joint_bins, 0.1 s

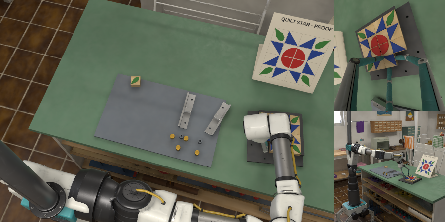R joints 64 93 -72 103 -112 64 58, 474 -584 37, 31 -28 -91, -68 60 -42, 41, tips 0 -26 200, 24 14 200, -24 14 200. Torso joints 326. Base. Camera -82 -333 1333, 39 10 -91, 25 -97 0

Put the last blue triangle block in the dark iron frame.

128 130 129 133 128 129 130 65 128 125 128 130 129 127 125 129 128 128 128 128 128
